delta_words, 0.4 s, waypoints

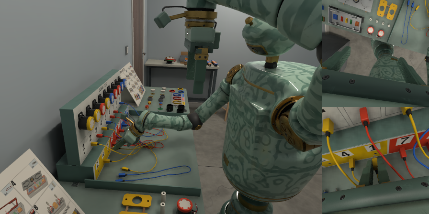R -189 557 856, -70 71 5, 7 0 100, 12. L 84 129 491, 0 100 0, 0 0 100, 110. Base. Camera 620, 1 38 93, 100 -4 0

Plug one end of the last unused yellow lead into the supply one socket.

R left 4 down 14 away 3 tipaway 0 close 12 L right 0
